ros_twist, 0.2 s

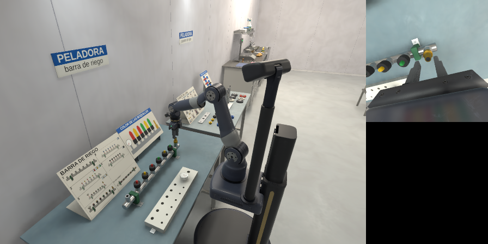R 513 -97 160, 1 0 -100, 0 -100 0, 36. Base. Camera -69 985 925, 38 -80 -47, -90 -43 -1

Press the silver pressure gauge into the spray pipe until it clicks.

twist: {linear: {x: -0.083, y: 0.110, z: 0.010}, angular: {x: 0.00, y: 0.00, z: 0.00}}
gripper: {position: 0.066}
cmd_vel: {linear: {x: 0.000, y: 0.000}, angular: {z: 0.00}}
